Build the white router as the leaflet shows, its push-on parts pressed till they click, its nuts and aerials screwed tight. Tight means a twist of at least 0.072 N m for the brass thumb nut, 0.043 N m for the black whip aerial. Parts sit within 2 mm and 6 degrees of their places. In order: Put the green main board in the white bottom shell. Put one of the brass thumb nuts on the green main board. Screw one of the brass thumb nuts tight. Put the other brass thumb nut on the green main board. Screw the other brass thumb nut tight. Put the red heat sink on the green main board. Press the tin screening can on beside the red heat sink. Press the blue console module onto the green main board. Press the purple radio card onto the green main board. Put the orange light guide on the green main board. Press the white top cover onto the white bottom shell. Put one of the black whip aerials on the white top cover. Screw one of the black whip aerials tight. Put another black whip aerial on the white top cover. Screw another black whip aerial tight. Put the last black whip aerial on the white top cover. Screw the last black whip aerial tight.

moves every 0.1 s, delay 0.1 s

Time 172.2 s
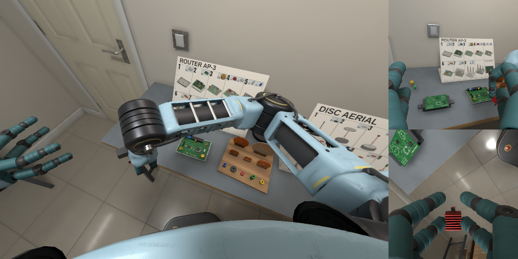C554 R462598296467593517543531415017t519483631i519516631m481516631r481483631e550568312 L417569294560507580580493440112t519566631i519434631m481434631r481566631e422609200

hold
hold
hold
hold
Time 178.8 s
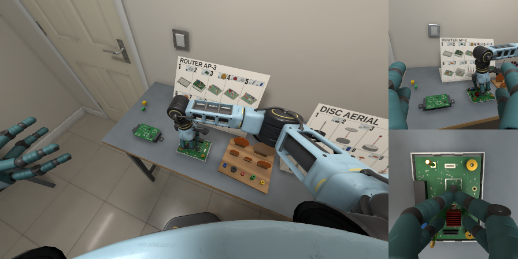C554 R499640330520598493465500406000t519495631i519508631m481517630r481483630e560579308 L416569293560507580580493440112t519566631i519434631m481434631r481566631e421609200

Rt500501500m500497501r500503501
R501501499m500496501r500504501
R501504499m500495500r500505500
R501506499m500495500r500506500
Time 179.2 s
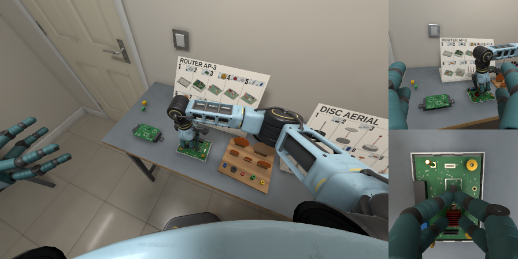C554 R499641330520598493465500406000t519494632i519507632m481513631r481487631e560579308 L416569293560507580580493440112t519566631i519434631m481434631r481566631e421609200

R501506499m500494500r500506500
R501507499r500506500
R501509499t500503499i500495498m500497499r500503499
R501512500t500505498i500493497m500495497r500506497
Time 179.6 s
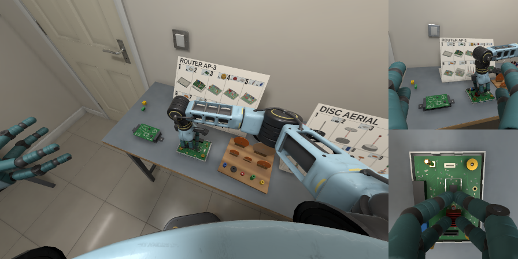C554 R499641331519598493465501406000t519494632i519507632m481510632r481490632e560580308 L416569294560507580580493440112t519566631i519434631m481434631r481566631e421609200

R502513500
R501512500i500493497
hold
Rm500494499
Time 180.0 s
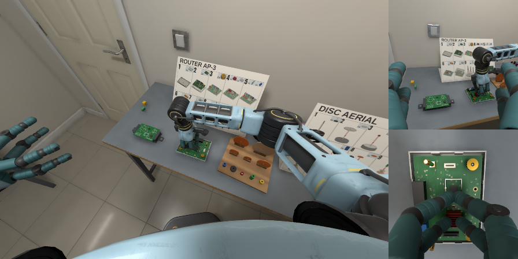C554 R499642332519598494465501406000t519495632i519507632m481511630r481490630e560580309 L416569294560507580580493440112t519566631i519434631m481434631r481566631e420610201

hold
Rt500504498i500494497
R501511500
R501510500t500503498
R501504500t500500499i500497498m500496500r500504499
R501495500t500495499i500502499m500499500r500501500
R503481500500500499500t500492500i500506500m500501501r500498501
R507465501504501502500
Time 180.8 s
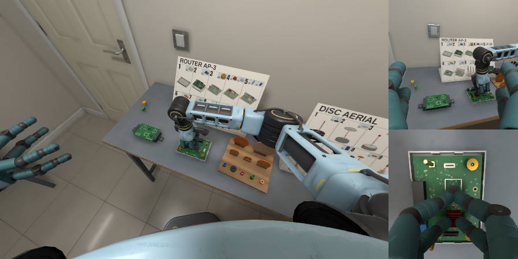C554 R499641331519598493465500406000t519492631i519508631m481511631r481490631e560579308 L416569294560507580580493440112t519566631i519434631m481434631r481566631e421609200

R521447502513503509500m500501500
R537437502522506517500t500499500r500499500
R554433505528509523500
R564434507528511525500
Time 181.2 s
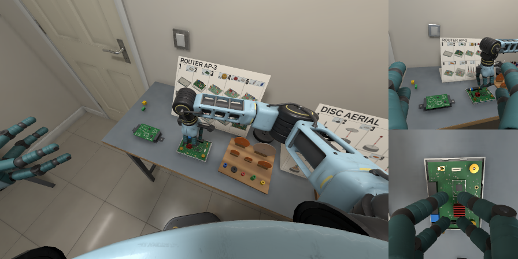C554 R505626332509599507461510408010t519487631i519513631m481512631r481488631e579574307 L416569293560507580580493440112t519566631i519434631m481434631r481566631e421609200

R569436508522512521500t500501500i500499500
R570438509515514514500
R570439510512515508500
R570439511512516504500
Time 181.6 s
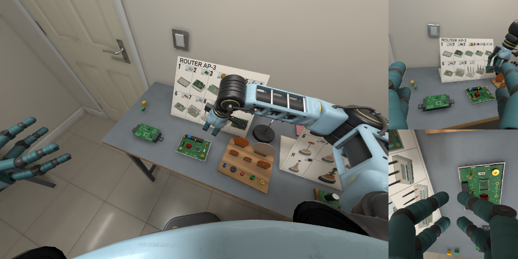C554 R525607335490595530446521418009t519488631i519512631m481512631r481488631e604566294 L416569293560507580580493440112t519566631i519434631m481434631r481566631e420609200

R569440511514517499500
R569440511515518495500
R569441510516517494500
R567442510516516494500
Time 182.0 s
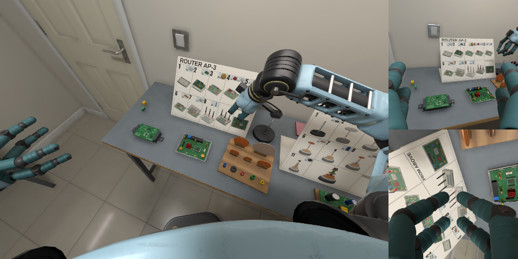C554 R546588339497589545433532433008t519488631i519512631m481512631r481488631e616557282 L416569294560507580580493440112t519566631i519434631m481434631r481566631e420609200

R561448509515513496500
R553454508512510498500
R541465505509506499500
R529474504506504500500
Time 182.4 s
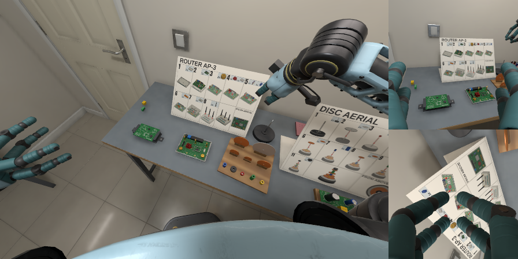C554 R565572343506581558426543448008t519488631i519512631m481512631r481488631e622551270 L416569294560507580580493440112t519566631i519434631m481434631r481566631e420609200

R517484502
hold
R503497500501500500500
hold
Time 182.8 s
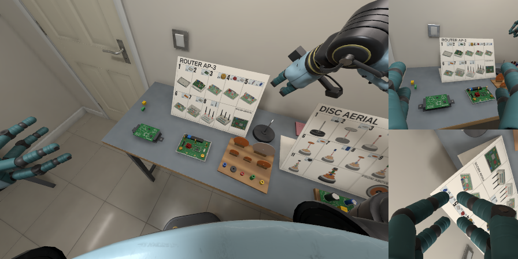C554 R571567344508579560425545451008t519488631i519512631m481512631r481488631e623550267 L416569294560507580580493440112t519566631i519434631m481434631r481566631e420609200

hold
hold
hold
B500496499
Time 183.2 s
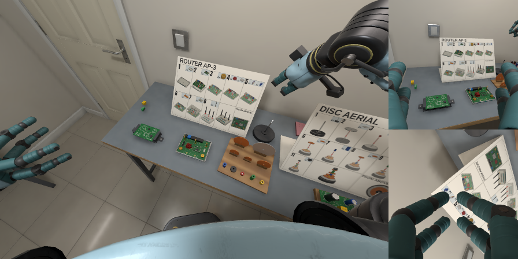C554 R571567344508579561425545451008t519488631i519512631m481512631r481488631e624549267 L416569294560507580580493440112t519566631i519434631m481434631r481566631e420609200

B499489496
B498480493
B497472490
B496464487
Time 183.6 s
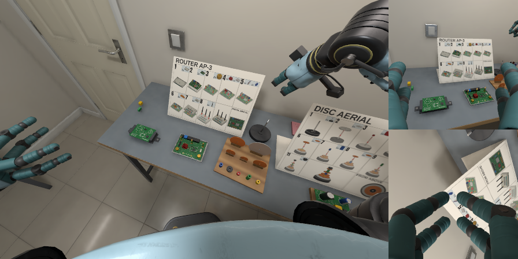C554 R571567344508579561425545451008t519488631i519512631m481512631r481488631e625549267 L416569294560507580580493440112t519566631i519434631m481434631r481566631e422609200

B495456485
B495450483
B494445481
B493440478
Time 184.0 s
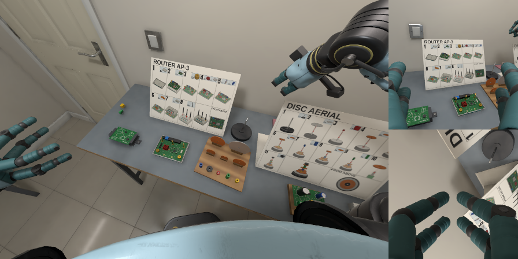C554 R571567344508579561425545451008t519488631i519512631m481512631r481488631e624550267 L416569294560507580580493440112t519566631i519434631m481434631r481566631e421609200

B493436477
B493433476
B492431476
B492430476
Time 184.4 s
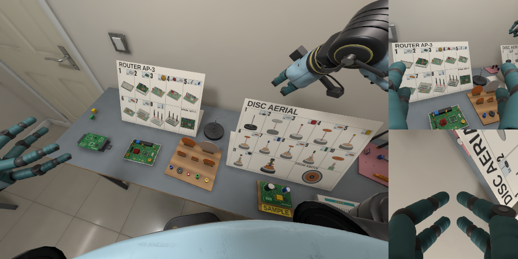C554 R571567344508579561425545451008t519488631i519512631m481512631r481488631e624549267 L416569294560507580580493440112t519566631i519434631m481434631r481566631e420609200

B492431476
B492432476
B492435477
R499499498 B493438478
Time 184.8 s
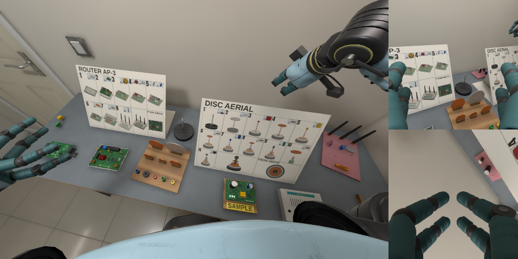C554 R571567344507579561425545451008t519488631i519512631m481512631r481488631e623549267 L416569294560507580580493440112t519566631i519434631m481434631r481566631e420609200

B494443480
B494448481
B495454484
B496461486
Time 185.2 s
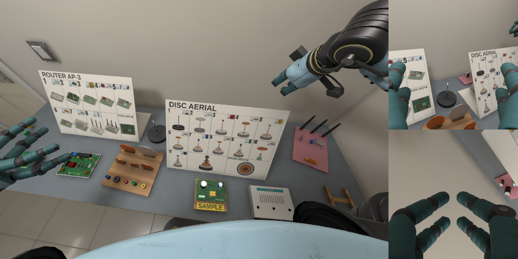C554 R570567344507579561425545451008t519488631i519512631m481512631r481488631e623549267 L416569294560507580580493440112t519566631i519434631m481434631r481566631e419609200

B497469489
B497477491
B498485495
B500493498
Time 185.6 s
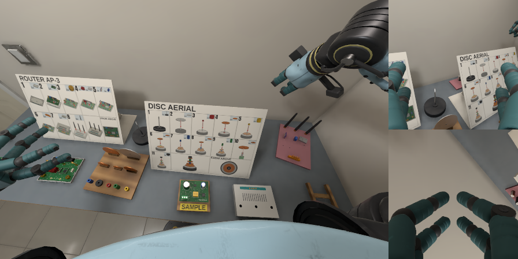C554 R570567344507579561425545451008t519488631i519512631m481512631r481488631e623550267 L415569294560507580580493440112t519566631i519434631m481434631r481566631e419609200

hold
hold
hold
hold
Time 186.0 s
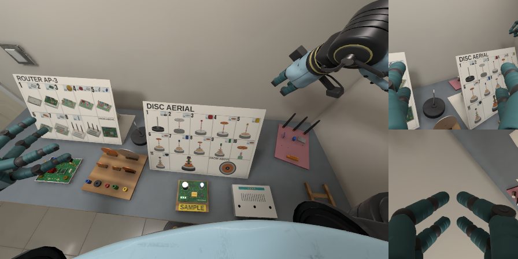C554 R571567344508579561425545451008t519488631i519512631m481512631r481488631e624549267 L416569294560507580580493440112t519566631i519434631m481434631r481566631e421609200

hold
Rt500498501i500502501m500502501r500498501
Rt500486504i500514504m500514504r500486504
Rt500467505i500533505m500533505r500467505
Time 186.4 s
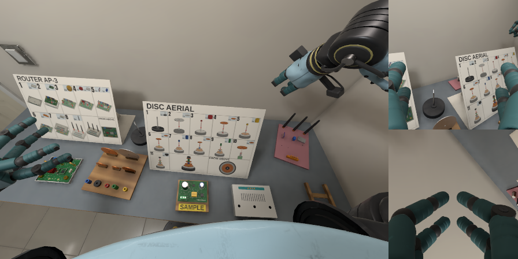C554 R571567344508579561425545451014t519484632i519515632m481515632r481485632e624549267 L416569294560507580580493440112t519566631i519434631m481434631r481566631e420609200

Rt500456501i500546501m500546501r500454501
Rt500460496i500543496m500542496r500457496
Rm500528495
Rr500486496
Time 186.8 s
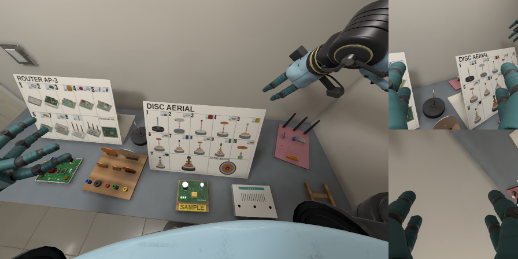C554 R571567344508579561425545451107t519438632i519561633m481560633r481440633e624549267 L416569294560507580580493440112t519566631i519434631m481434631r481566631e420609200

hold
Ri500502499
R505503498499501501500t500510500i500490500m500490500r500510500
R515512496497504504500t500512500i500488500m500489500r500512500
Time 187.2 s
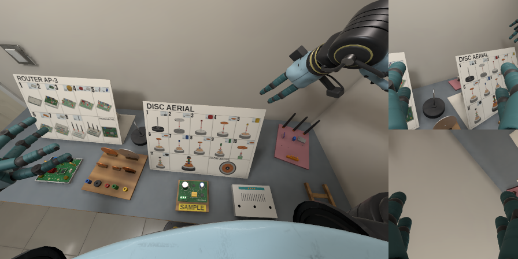C554 R571567344508579561425545451112t519436632i519564631m481564632r481436632e624549266 L416569294560507580580493440112t519566631i519434631m481434631r481566631e420609200

R530523493494509508500t500511500i500489500m500489500
R546535489490515513500t500510499i500490499m500490499r500510499
R558544487485522518500t500511498i500490499m500490499r500510499
R565549486481529521500t500511495i500489497m500490498r500511497
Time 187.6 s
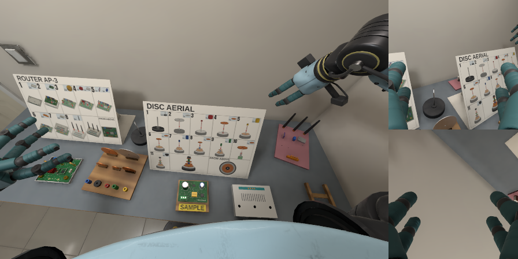C554 R582577341505585552415531458082t519452631i519550631m481550631r481450631e626546255 L416569294560507580580493440112t519566631i519434631m481434631r481566631e420609200

R568551486478534522500t500514486i500488489m500489490r500512489
R569552486476539521500t500516483i500484484m500486485r500516484
R570553486474541519500t500513485i500485483m500484483r500515483
R569554486473543516500t500509490i500488487m500487486r500512487
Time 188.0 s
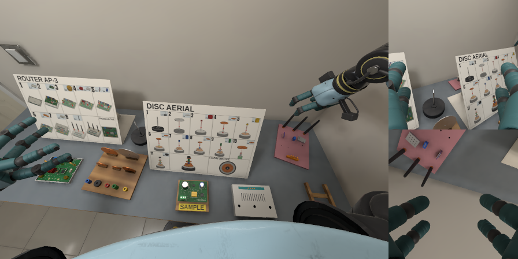C554 R603593337499596529401502490046t518471614i519533618m481534619r481467618e627544248 L416569294560507580580493440112t519566631i519434631m481434631r481566631e420609200

R567556487472543513500t500503496i500491491m500491490r500509491
R563560487472541510500t500503498i500497497m500497496r500503497
R556565489474538507500t500502499i500497498m500498498r500502498
R545571490476534504500m500498499r500501499
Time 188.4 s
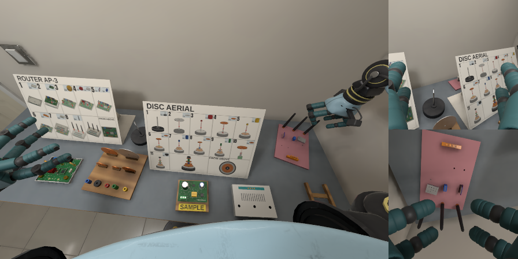C554 R623612333492600501407492535034t519475610i519526610m481526610r481474610e626548256 L416569294560507580580493440112t519566631i519434631m481434631r481566631e420609200

R532572493480527501500t500504498i500493497m500492497r500507497
R518568495486519499500t500501499i500498499m500498499r500502499
R508557497492511498500i500500499
R502543498r500498500
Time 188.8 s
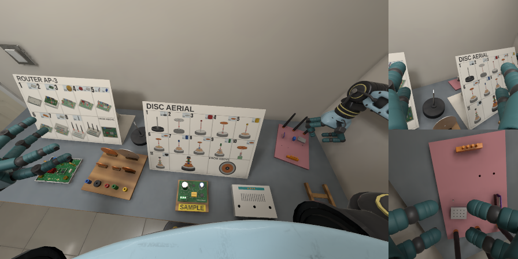C554 R632633330488598485418499558029t519477608i519522609m481522609r481478609e623557266 L416569294560507580580493440112t519566631i519434631m481434631r481566631e420609200

R499528499499502499500i500502500
R499516499r500499500
hold
hold
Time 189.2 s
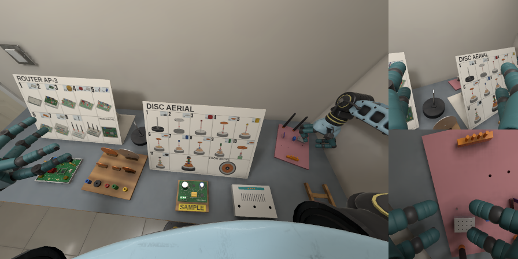C554 R632640330488598484420500559031t519477608i519524609m481523609r481476609e622560269 L416569294560507580580493440112t519566631i519434631m481434631r481566631e420609200

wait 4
R499498499
R498498499
hold
hold
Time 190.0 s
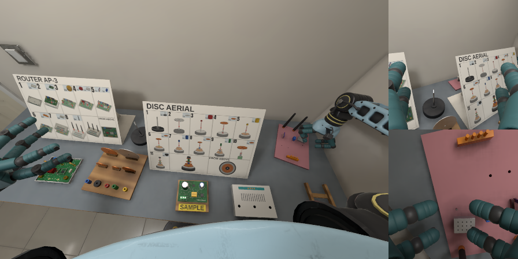C554 R632640330489598485419500559031t519477608i519524609m481523609r481476609e622560269 L416569294560507580580493440112t519566631i519434631m481434631r481566631e420609200

hold
R497502506500499500500
R495507512
R494515514
R494521512500499500500
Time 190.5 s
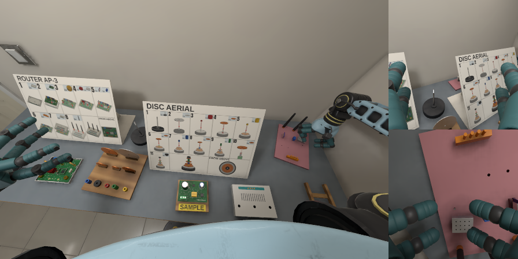C554 R631641333488598484419500559031t519477608i519524609m481523609r481476609e621562272 L416569294560507580580493440112t519566631i519434631m481434631r481566631e420609200

R496522507e492510514
R498520503t500505500i500494500m500494500r500506500
R499513500t500504500i500496500m500497499r500503500
R500507499t500502499i500496498m500496498r500504498
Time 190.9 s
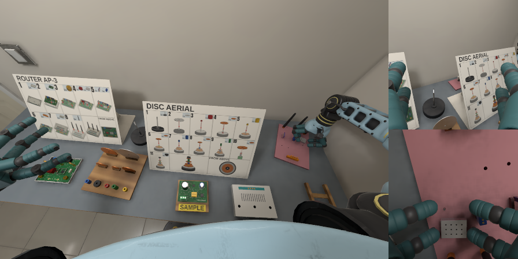C554 R630648335488598484419500558027t519479609i519522609m481521609r481479609e618565275 L416569294560507580580493440112t519566631i519434631m481434631r481566631e420609200

R499503499t500504500i500495500m500495500r500505500
Rt500504501i500496501
R499501499i500496501m500501501r500499501
R500503499t500504501i500496501
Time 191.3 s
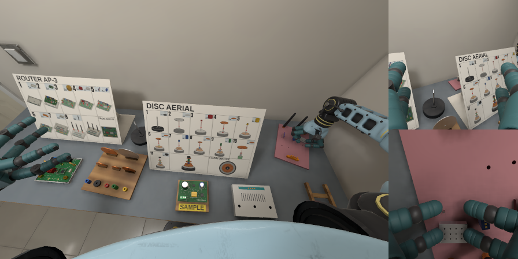C554 R630649335489598484419500558017t519483609i519517609m481519609r481481609e618565276 L416569294560507580580493440112t519566631i519434631m481434631r481566631e420609200

R500503499t500500499i500499500m500499500r500501500
R500501499t500501499i500498499m500496499r500504499
Rt500502498i500496497m500493498r500506498
R500500499t500503498i500495497m500492497r500508497
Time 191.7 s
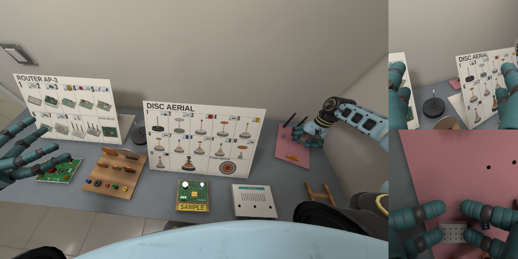C554 R630649335489598485419500558012t519485608i519514608m481519609r481480609e619565276 L416569294560507580580493440112t519566631i519434631m481434631r481566631e420609200

Ri500496497m500492496
R500499499r500508496
R499498499
R499497499
R499495499
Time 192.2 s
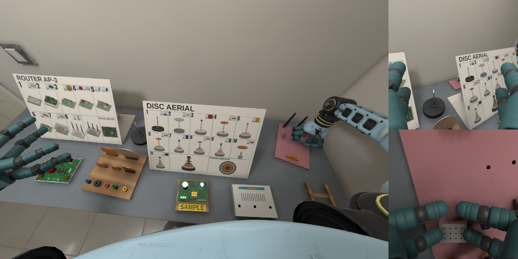C554 R630649335489598484419500558006t519488607i519510605m481519609r481481609e618565275 L416569294560507580580493440112t519566631i519434631m481434631r481566631e420609200

R500494499
R500491499
R500489499
hold
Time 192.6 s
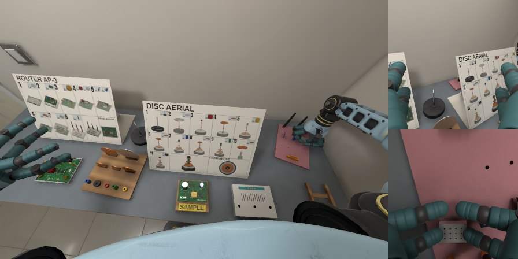C554 R630647335489598484419500558006t519488607i519510605m481519609r481481609e619564275 L416569294560507580580493440112t519566631i519434631m481434631r481566631e420609200

R499494499
hold
hold
hold
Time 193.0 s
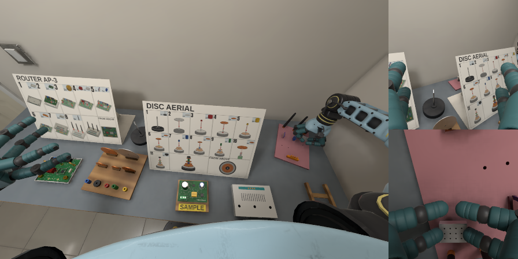C554 R630645335489598484419500558006t519488607i519510605m481519609r481481609e619563275 L416569294560507580580493440112t519566631i519434631m481434631r481566631e420609200

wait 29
R500496499501500499500
R500484499502500498500
R500467498506499496500
R500445497515493489500
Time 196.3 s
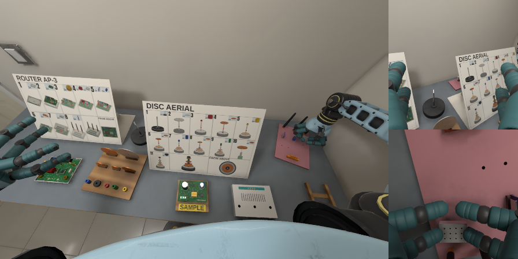C554 R630642335490599486419500558006t519488607i519510605m481519609r481481609e620561272 L416569294560507580580493440112t519566631i519434631m481434631r481566631e420609200

R498427496525486482500
R496416495531476476500
R494410494531468472500
R490409496524461471500
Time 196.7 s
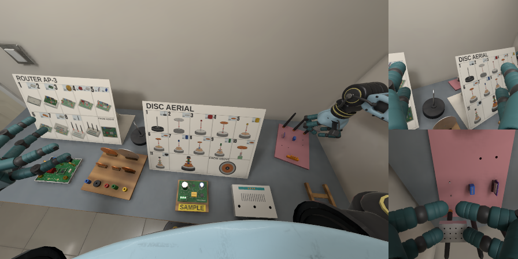C554 R630619335513598515409506541006t519488607i519510605m481519609r481481609e626547253 L416569294560507580580493440112t519566631i519434631m481434631r481566631e420609200

R484411498515456472500
R470418502508453473500
R456427504503451474500
R440441506500449477500
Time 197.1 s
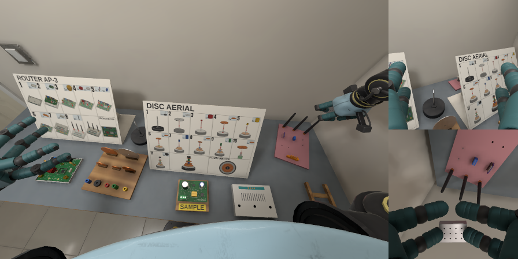C554 R623592336527588538405530498006t519488607i519510605m481519609r481481609e626539241 L416569294560507580580493440112t519566631i519434631m481434631r481566631e420609200

R427456507497448479500
R419468509496448481500
R414476510496448483500
R413480510497448487500
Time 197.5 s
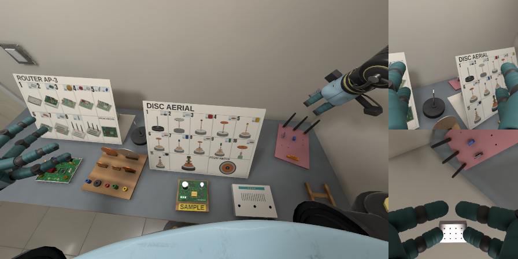C554 R600580339522584549429548449006t519488607i519510605m481519609r481481609e626541247 L416569294560507580580493440112t519566631i519434631m481434631r481566631e420609200

R412482510499450491500
R413482510501453493500
R416483509504458493500e489527556
R424484508506466493500e486525555
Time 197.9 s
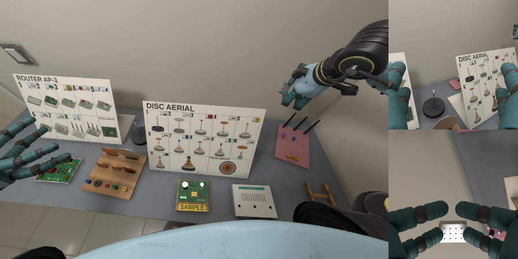C554 R573575343504583555467553422006t519488607i519510605m481519609r481481609e625549262 L416569294560507580580493440112t519566631i519434631m481434631r481566631e420609200

R435487506507475492500e481519552
R450490504507483493500e481515543
R465492503505490495500
R479495501503494497500
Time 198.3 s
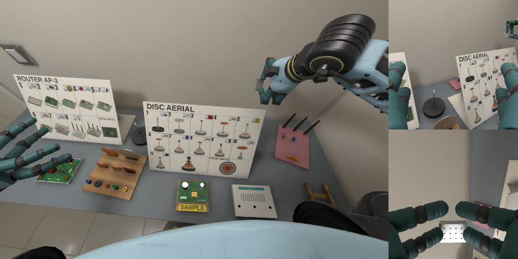C554 R556572345497580561490560421006t519488607i519510605m481519609r481481609e620555276 L416569294560507580580493440112t519566631i519434631m481434631r481566631e421609200

hold
hold
hold
hold
hold
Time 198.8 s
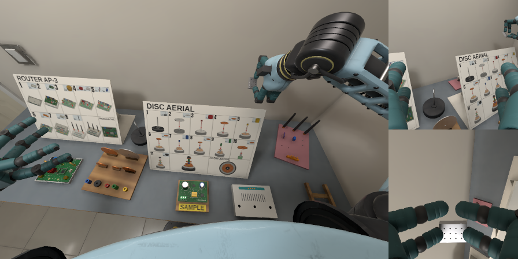C554 R553571345497579561493561421006t519488607i519510605m481519609r481481609e618555279 L416569294560507580580493440112t519566631i519434631m481434631r481566631e420609200

hold
hold
R501500499
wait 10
B500501501
B501502502
B501504504
